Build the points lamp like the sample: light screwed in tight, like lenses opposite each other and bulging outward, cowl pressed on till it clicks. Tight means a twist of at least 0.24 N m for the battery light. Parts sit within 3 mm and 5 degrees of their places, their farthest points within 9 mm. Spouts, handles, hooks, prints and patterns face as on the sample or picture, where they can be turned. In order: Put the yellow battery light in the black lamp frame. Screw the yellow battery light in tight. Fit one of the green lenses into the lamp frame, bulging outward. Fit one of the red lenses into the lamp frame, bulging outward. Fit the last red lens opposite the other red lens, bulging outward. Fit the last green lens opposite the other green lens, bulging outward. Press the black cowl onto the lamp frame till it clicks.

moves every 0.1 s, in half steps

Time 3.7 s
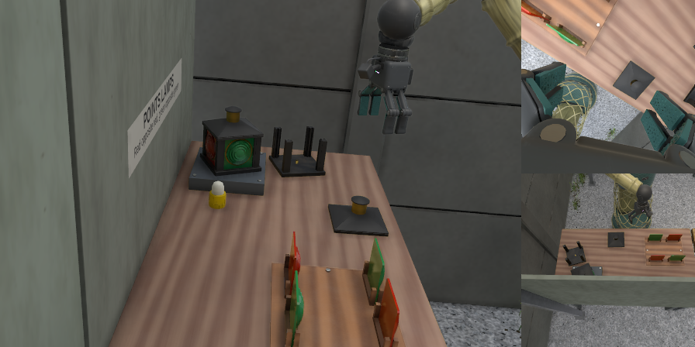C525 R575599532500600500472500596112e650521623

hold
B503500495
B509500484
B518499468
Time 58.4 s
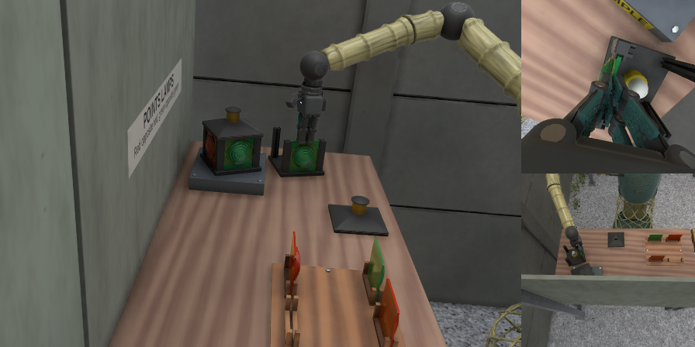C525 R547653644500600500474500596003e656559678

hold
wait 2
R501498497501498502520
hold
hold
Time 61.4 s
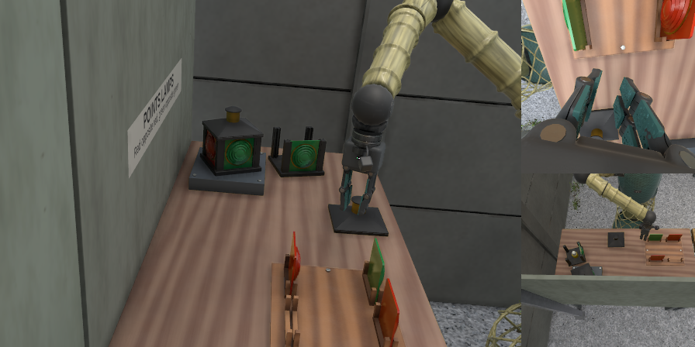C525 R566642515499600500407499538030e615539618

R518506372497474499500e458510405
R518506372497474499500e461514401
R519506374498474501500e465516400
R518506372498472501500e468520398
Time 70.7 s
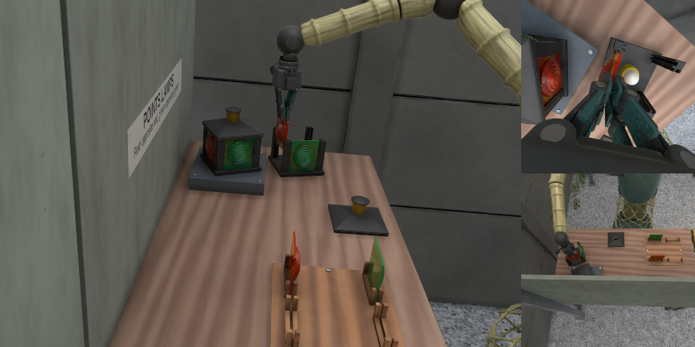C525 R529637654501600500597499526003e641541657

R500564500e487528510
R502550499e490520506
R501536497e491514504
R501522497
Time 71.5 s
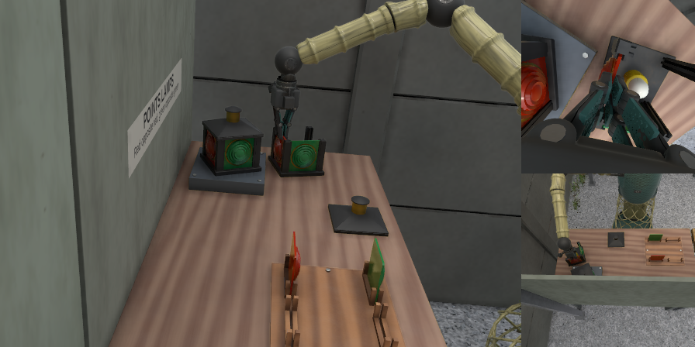C525 R529653654501600500597499526003e638547658

R501502497500500500520
hold
hold
R500496500
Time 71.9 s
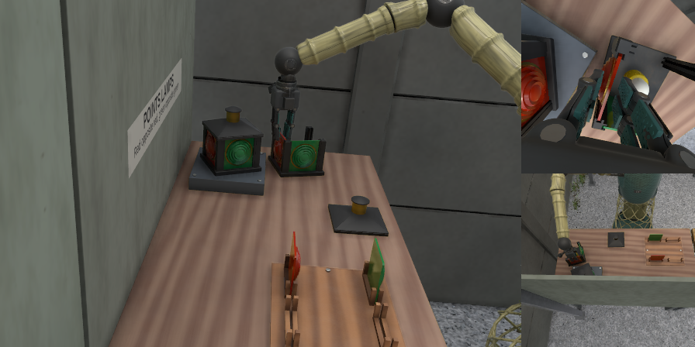C525 R529653654501600500597499526026e638547658

R500478500
R500458496
R502438482e513474490
R501430463502502499504e513468484
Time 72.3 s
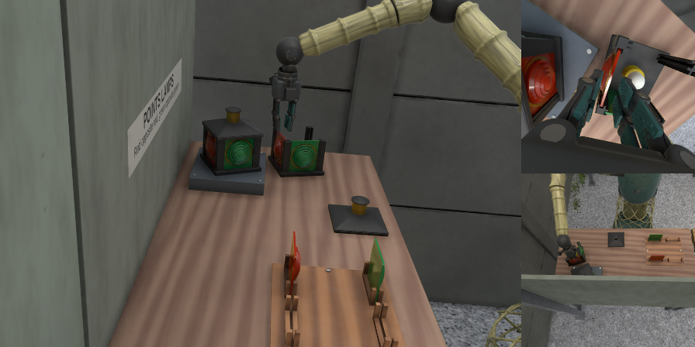C525 R529643652500600500597499526026e640543657

R501444426e503462471
R501468394500504500500e492462458
R500488375500506500500e485464450
R501500373500508500500e479470446
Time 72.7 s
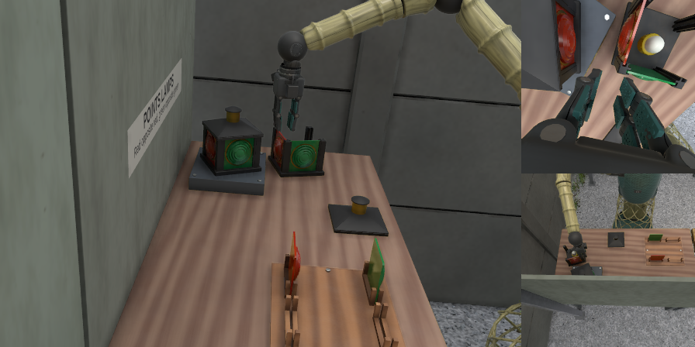C525 R529637629500600501597499522030e639535649

R503506372498508501500e475472443
R504508374498508501500e474476439
R501506373500506500500e471480436
R501506371499506498500e470482435
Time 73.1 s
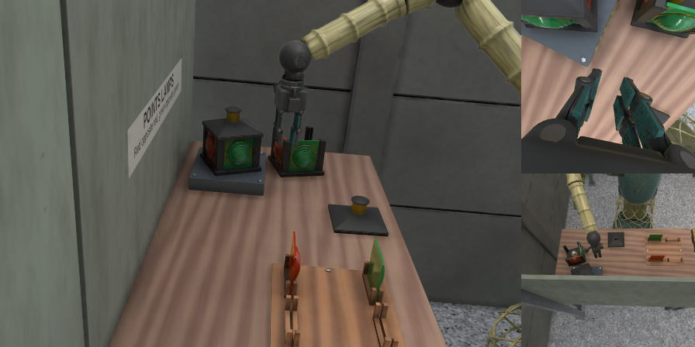C525 R529639602500600501599499517030e633530635

R501508371497508499500e469484433
R503508372498508501500e472484429
R504506374498508501500e472486425
R501506373498508501500e472490423
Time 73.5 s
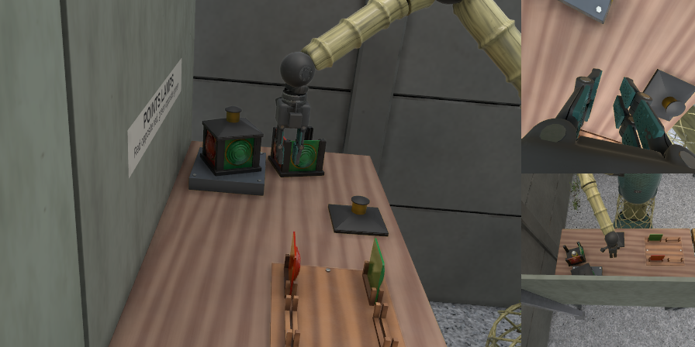C525 R529641575500600501599499511030e626526619

R502508370500506500500e471494421
R503508372500506500500e472496419
R503506372498508501500e476498417
R503506372498508501500e477500414
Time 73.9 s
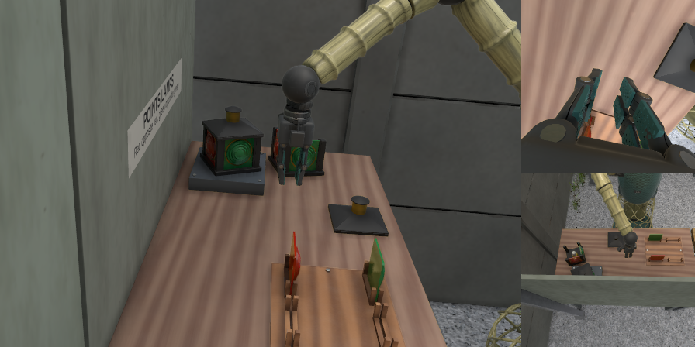C525 R530642547500600501600500505030e620525601

R503506372498508501500e477504414
R501508373498506501500e479508414
R501508373498506501500e480512411
R503506376500508500500e483514412
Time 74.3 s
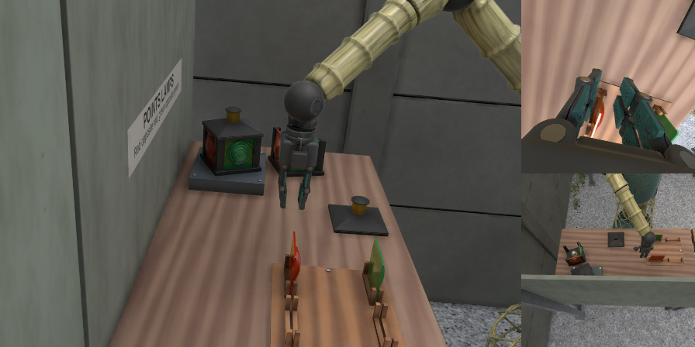C525 R530644519500600501600500500030e615526581

R503504383500506500500e487514417
R504506395498504501500e488516427
R502506413e492516441
R501504431e492514454
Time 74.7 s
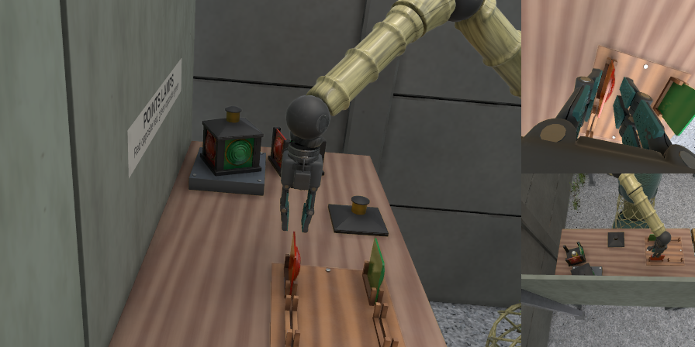C525 R530645498500600501600500497030e613530564

R500502451e496510467
R500500468e496508480
R502500484
hold
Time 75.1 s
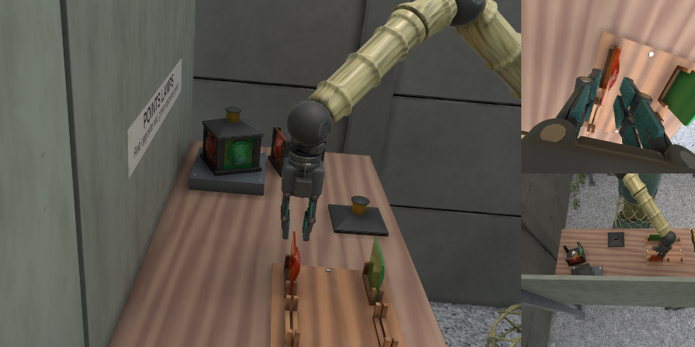C525 R530645492500600500600500497030e612532559

hold
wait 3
R499500503
hold
R501500502500502500500
